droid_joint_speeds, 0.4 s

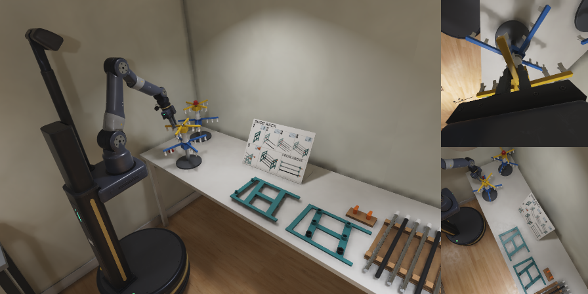R joints -8 29 96 -18 51 -97, 491 9 282, 12 -23 -97, 89 45 0, 18. Torso joints 567. Base. Camera -517 -1253 960, 66 58 -48, 62 -78 -10

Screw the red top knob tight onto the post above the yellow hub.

[-0.02, -0.06, -0.02, 0.02, 0.08, -0.01, 0.77, 0.000, 0.000, 0.000, 0.000]
